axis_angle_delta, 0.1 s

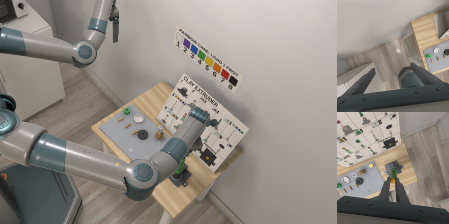R 686 -420 230, -1 1 -100, -31 -95 0, 18. L 675 308 310, 0 0 -100, 0 -100 0, 128. Base. Camera 146 -857 1434, 39 44 -81, 85 -51 13

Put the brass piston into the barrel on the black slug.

right position: 0.2 -0.7 -0.8; rotation: -0.79 -0.62 -0.02 0.4; gripper: 1.3
left position: 0.0 0.0 0.0; rotation: -0.84 -0.54 -0.05 0.1
base: 0.0 0.0 0.0
